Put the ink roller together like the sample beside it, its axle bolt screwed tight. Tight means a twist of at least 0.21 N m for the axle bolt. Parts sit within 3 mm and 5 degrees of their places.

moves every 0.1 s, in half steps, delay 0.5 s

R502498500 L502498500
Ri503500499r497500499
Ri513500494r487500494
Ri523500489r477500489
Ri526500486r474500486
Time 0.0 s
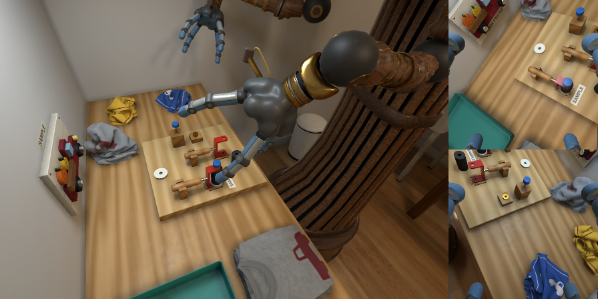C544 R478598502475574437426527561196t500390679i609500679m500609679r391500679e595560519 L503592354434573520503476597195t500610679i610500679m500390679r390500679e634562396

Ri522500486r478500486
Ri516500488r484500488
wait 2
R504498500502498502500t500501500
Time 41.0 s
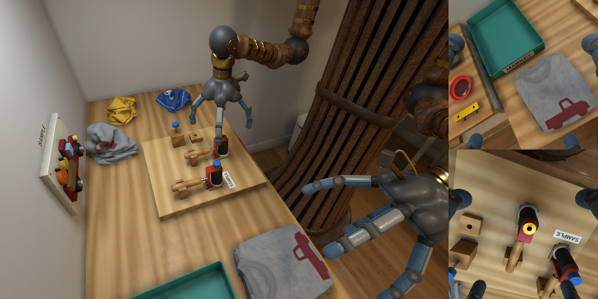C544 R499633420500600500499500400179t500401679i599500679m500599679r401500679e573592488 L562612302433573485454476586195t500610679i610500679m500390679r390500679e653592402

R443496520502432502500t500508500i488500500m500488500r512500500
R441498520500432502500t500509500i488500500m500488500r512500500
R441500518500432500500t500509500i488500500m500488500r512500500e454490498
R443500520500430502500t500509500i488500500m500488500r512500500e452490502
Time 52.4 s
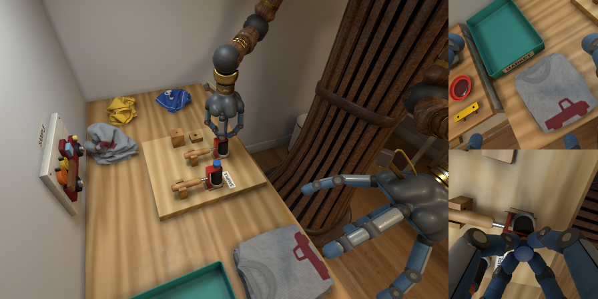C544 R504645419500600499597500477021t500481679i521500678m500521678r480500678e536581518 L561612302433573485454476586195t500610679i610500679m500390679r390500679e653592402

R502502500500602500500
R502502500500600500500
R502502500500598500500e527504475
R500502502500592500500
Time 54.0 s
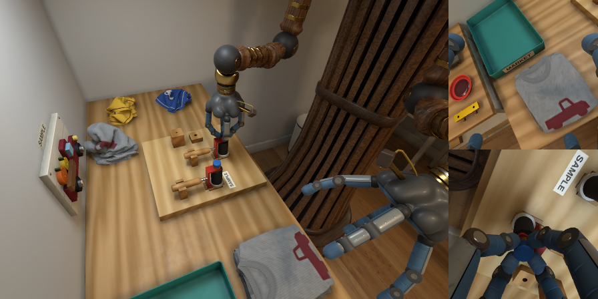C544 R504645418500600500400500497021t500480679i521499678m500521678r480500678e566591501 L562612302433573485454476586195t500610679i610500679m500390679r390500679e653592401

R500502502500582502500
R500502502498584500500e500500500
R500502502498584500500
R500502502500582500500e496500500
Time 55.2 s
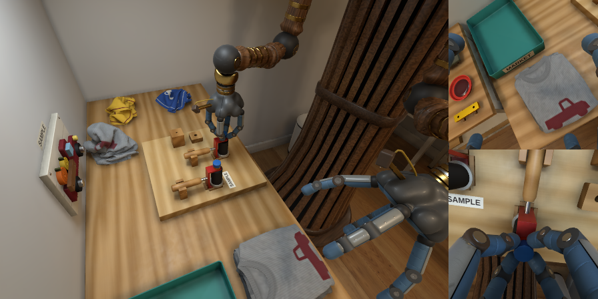C544 R504645419500600500532500595021t500480679i521500678m500521678r480500678e566591500 L562612302433573485454476586195t500610679i610500679m500390679r390500679e653592401

R502500502500498502500t500502499i497500499m500497499r503500499
R502500502500492502500t500499500i501500500m500501500r499500500e488498510
R502500502500478500500t500498500i501499500m500501500r499500500e488498508
R502500502500456500500t500498500i502499500m500502500r498500500
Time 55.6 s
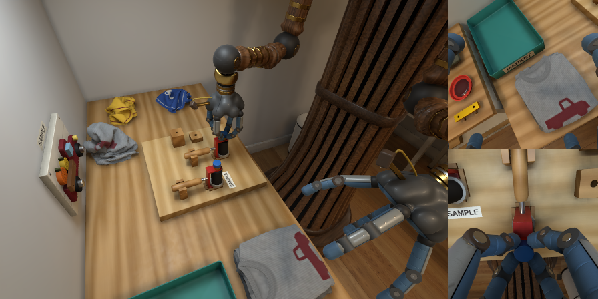C544 R504646419500600500544500590021t500480679i521500678m500521678r480500678e567591500 L562612302433573485454476586195t500610679i610500679m500390679r390500679e653592401

R500500502500428500500t500498500i502499500m501502500r498501500e488498508
R500500502500406500500t500494500i506500500m501506500r494501500
R502500502500400500500i505500500r494501500e471492519
R502498502500400500500i503500500m500503500r496500500
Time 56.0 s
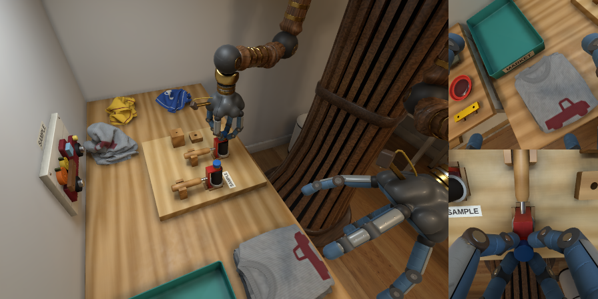C544 R504645418499600500539500592025t500479679i522500679m500523679r478499679e566591501 L562612302433573485454476586195t500610679i610500679m500390679r390500679e653592401

R502498502500400500500i501500500
R502500502498398500500
R500500502498398498500
R500498502500400498500
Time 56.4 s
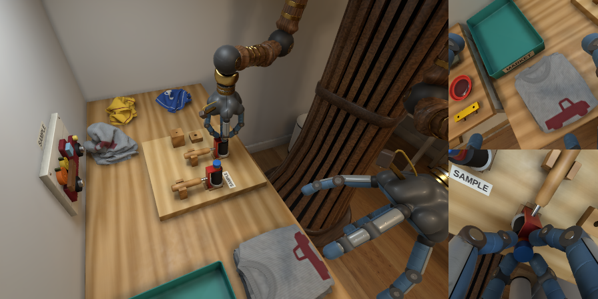C544 R504646419499600500481500598032t500475679i526500679m500526679r475500679e562591504 L562612302433573485454476586195t500610679i610500679m500390679r390500679e653592402

R500498502500400500500
R502498502498400500500
R502498502498400498500
R502498502500400498500
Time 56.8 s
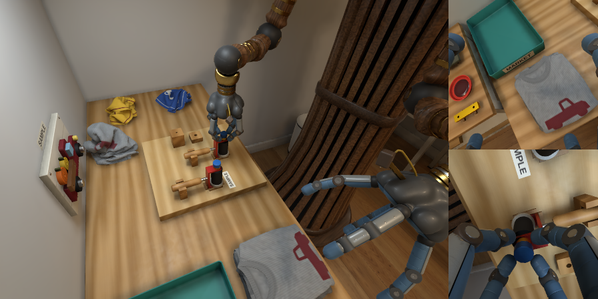C544 R504646419499600500417499555037t500472679i528500679m500528679r472500679e550587512 L561612302433573485454476586195t500610679i610500679m500390679r390500679e653592402

R502500502500400500500
R502500502500400500500
R502498502500400498500
R502498502500400498500
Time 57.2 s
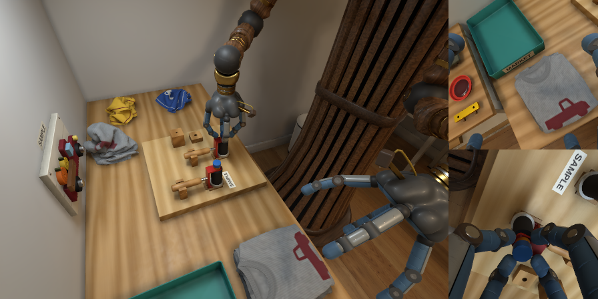C544 R504646418499600500402499480037t500472679i528500679m500528679r472500679e530578520 L561612302433573485454476586195t500610679i610500679m500390679r390500679e653592402

R502498502500400498500
R502498502500400498500e427428479
R502498500500400500500
R502498500500400500500
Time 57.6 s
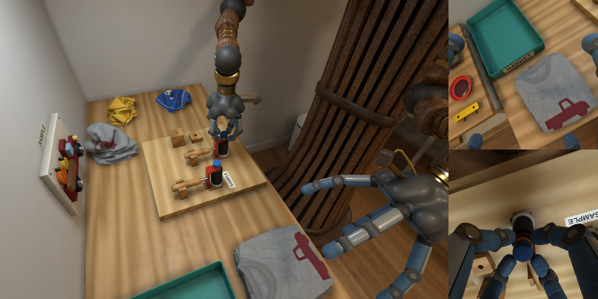C544 R504646419499600500445500417037t500472679i528500679m500528679r472500679e511565522 L561612302433573485454476586195t500610679i610500679m500390679r390500679e654592402

R502498500500400498500
R502498502500400498500
R502498502500400500500
R502498500500400500500e458428452
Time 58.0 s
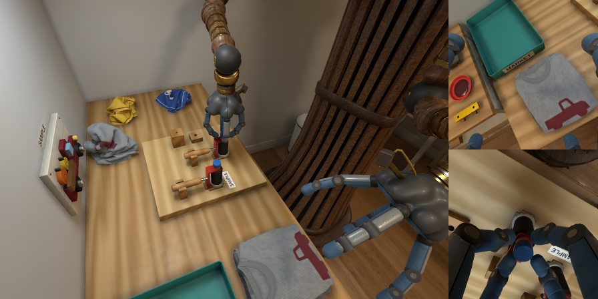C544 R504646419499600500520500402037t500472679i528500679m500528679r472500679e494549519 L561612302433573485454476586195t500610679i610500679m500390679r390500679e654592402

R502498500500400500500
R500498500500400500500
R502498500500400500500
R502498502500400500500
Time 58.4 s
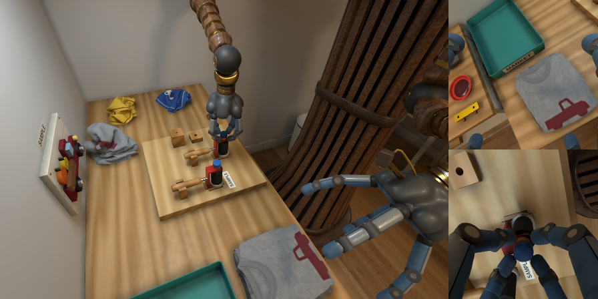C544 R504646419500600500583500445037t500472679i528500679m500528679r472500679e482534512 L561612302433573485454476586195t500610679i610500679m500390679r390500679e654592402

R502498502500400500500
R502498502502400500500
R502498502502398500500
R502498500500398500500
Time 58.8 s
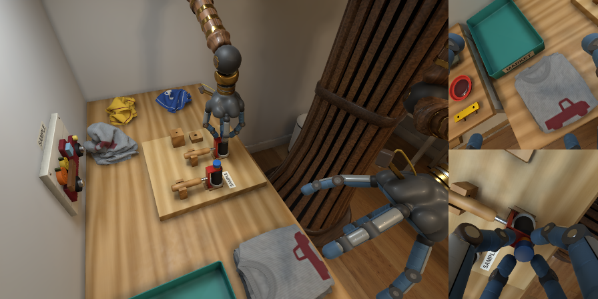C544 R504646419499600500598501520037t500472679i528500679m500528679r472500679e474519501 L561612302433573485454476586195t500610679i610500679m500390679r390500679e654592402

R502498500500400500500
R502496502500414500500
R500496502500452500500
hold
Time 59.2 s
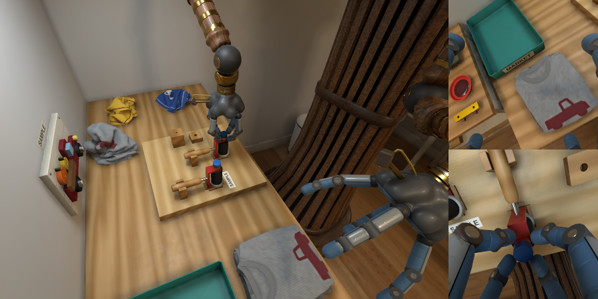C544 R504646419499600500555501583037t500472679i528500679m500528679r472500679e469505488 L561612302433573485454476586195t500610679i610500679m500390679r390500679e654592402

R502500502
hold
hold
Rt500502500i499500500m500499500r502500500
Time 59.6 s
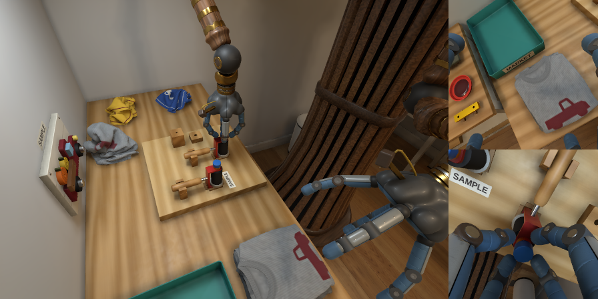C544 R504645419499600499490501599037t500472679i528500679m500528679r472500679e469493473 L561612302433573485454476586195t500610679i610500679m500390679r390500679e654592402

R502498500500504500500t500507500i494500500m500494500r507500500e500510508
R502498500500512500500t500512500i489500500m500488500r512500500e499516514
R502498502500526500500t500511500i488500500m500488500r512500500
R502498502500558500500t500502498i497500498m500496498r505500497
